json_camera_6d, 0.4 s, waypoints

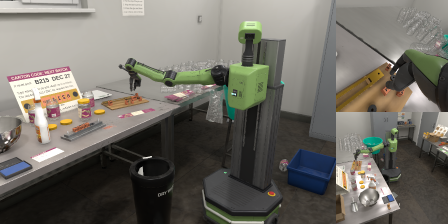R -255 -167 2059, -19 92 33, 44 -22 87, 11, tips 15 29 125, 16 65 126, 6 44 74, -10 40 66. Base. Camera 614, -1 -94 -33
{"arm": {"position": [-0.255, -0.167, 2.059], "rotation": [-0.876, -0.314, 0.366, 0.441, -0.217, 0.871], "gripper": 0.011, "thumb": [0.015, 0.029, 0.125], "index": [0.016, 0.065, 0.126], "middle": [0.006, 0.044, 0.074], "ring": [-0.010, 0.040, 0.066]}, "base": [0.000, 0.000, 0.000]}

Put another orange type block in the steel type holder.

{"arm": {"position": [-0.256, -0.166, 2.056], "rotation": [-0.876, -0.315, 0.365, 0.441, -0.219, 0.870], "gripper": 0.011, "thumb": [0.015, 0.029, 0.125], "index": [0.016, 0.065, 0.126], "middle": [0.006, 0.043, 0.073], "ring": [-0.010, 0.041, 0.065]}, "base": [-0.009, 0.000, -0.057]}
